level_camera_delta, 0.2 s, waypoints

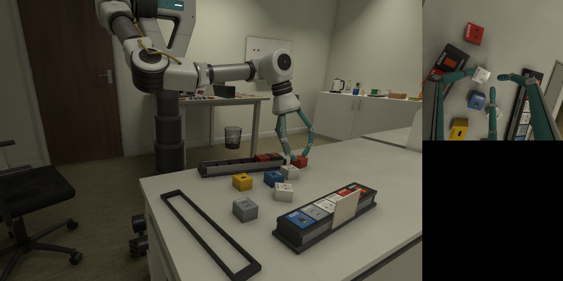R 283 248 666, 31 95 -9, 29 -19 -94, 49, tips 0 -53 200, 17 10 199, -17 10 200. Camera 337, 1 29 96, 100 -2 0

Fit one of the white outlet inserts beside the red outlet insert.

R500504500501500505499t500499500i500500500m500500500
